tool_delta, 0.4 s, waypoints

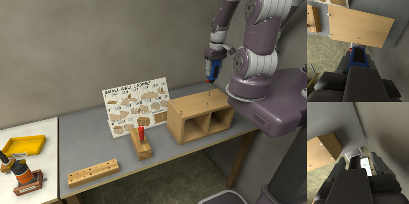R 630 481 1037, 0 100 -1, 99 0 17, 80. L 295 433 880, 2 100 -3, 93 -1 37, 46. Base. Camera 1659, -1 57 82, 100 2 0

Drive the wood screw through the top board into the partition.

R500500500 L501499506500500500491 B500500500
